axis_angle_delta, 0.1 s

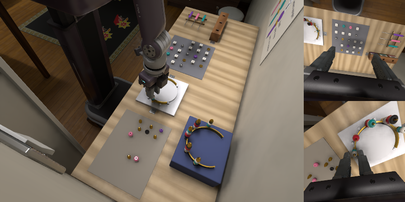R 363 -211 853, 0 0 -100, 30 95 0, 23. L 345 137 1062, 0 0 -100, 0 100 0, 94. Base. Camera 518 -566 1398, -22 49 -84, 90 44 3

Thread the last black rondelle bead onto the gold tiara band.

right position: 0.1 -0.1 1.2; rotation: 0.00 0.01 1.00 6.8
left position: 0.0 0.0 0.0
base: 0.0 0.0 0.0
